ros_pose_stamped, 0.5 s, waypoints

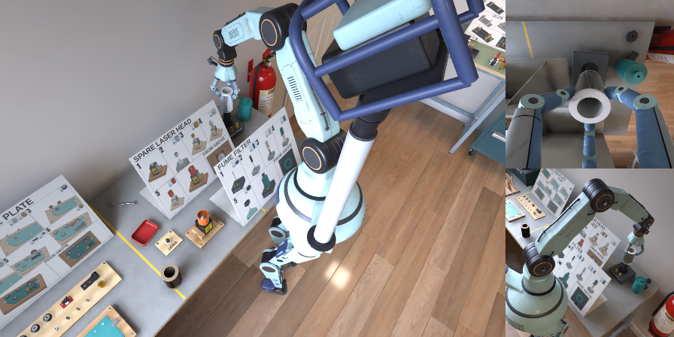R 436 -321 245, 0 0 -100, -79 -62 0, 50, tips 0 -33 146, 29 17 146, -29 17 146. Base. Camera 72 664 1121, 13 -58 -80, -95 -29 6
pose: {position: {x: 0.4361, y: -0.3211, z: 0.2446}, orientation: {x: 0.899, y: -0.437, z: -0.001, w: 0.002}}
gripper: {position: 0.0505}
thumb: {thumb_x: 0.0000, thumb_y: -0.0325, thumb_z: 0.1463}
index: {index_x: 0.0288, index_y: 0.0166, index_z: 0.1460}
middle: {middle_x: -0.0294, middle_y: 0.0170, middle_z: 0.1460}
base: {forward: 0.0000, left: 0.0000, turn_left: 0.000}

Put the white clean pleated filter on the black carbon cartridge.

pose: {position: {x: 0.4362, y: -0.3211, z: 0.1871}, orientation: {x: 0.899, y: -0.437, z: -0.001, w: 0.002}}
gripper: {position: 0.0358}
thumb: {thumb_x: 0.0000, thumb_y: -0.0237, thumb_z: 0.1439}
index: {index_x: 0.0190, index_y: 0.0110, index_z: 0.1426}
middle: {middle_x: -0.0193, middle_y: 0.0111, middle_z: 0.1427}
base: {forward: -0.0007, left: 0.0005, turn_left: 0.000}
